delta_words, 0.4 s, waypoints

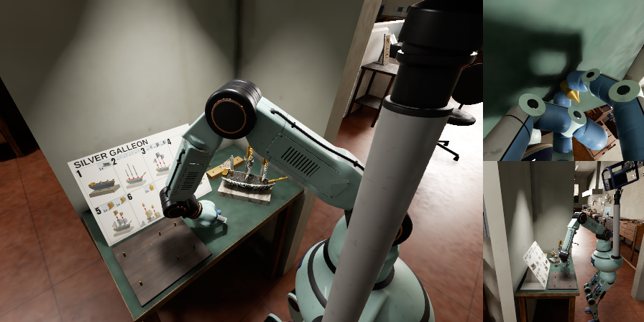R -49 701 564, 48 79 38, 60 -61 51, 20, tips 0 28 101, 11 5 146, -13 6 146. Base. Camera 705, 3 60 80, 100 -5 0

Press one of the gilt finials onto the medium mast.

R down 3 close 14t500500500i494499497m507499497
